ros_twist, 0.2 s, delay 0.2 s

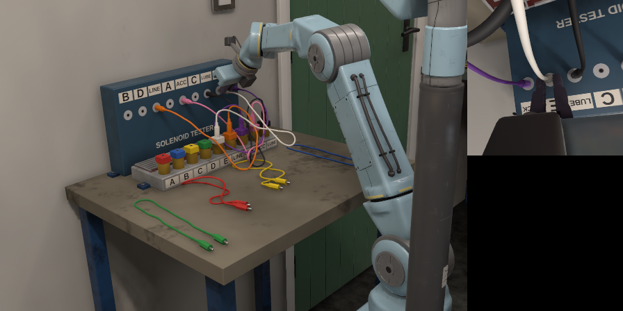R 701 -159 158, 71 1 -71, 0 100 1, 11. Camera -374 836 504, 69 -64 -34, -70 -72 -5

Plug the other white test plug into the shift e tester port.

twist: {linear: {x: 0.031, y: -0.002, z: 0.001}, angular: {x: 0.00, y: 0.00, z: 0.00}}
gripper: {position: 0.000}
